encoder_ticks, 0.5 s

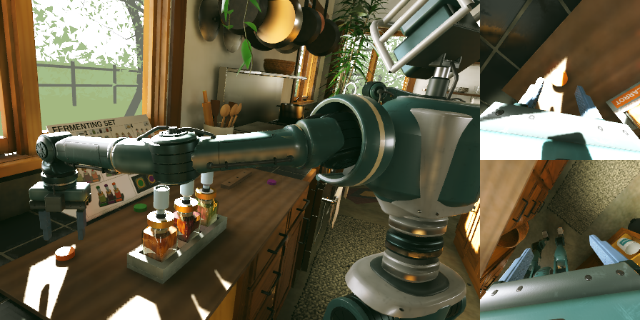R joints 103 55 -86 122 -75 98 -111, 364 -202 254, 0 0 -100, 0 -100 0, 110. L joints 47 77 -50 42 -94 83 -54, 340 723 71, -1 -2 -100, -28 -96 2, 62. Torso joints 502. Base. Camera -381 661 476, 85 -44 -28, -43 -90 11
3221,2673,1072,3440,1189,3168,784,110,2584,2928,1482,2531,979,2996,1431,62,502,0,0,2048

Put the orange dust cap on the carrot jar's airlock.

3221,2673,1072,3440,1189,3168,784,110,2561,2913,1476,2515,985,2962,1427,62,502,0,0,2048
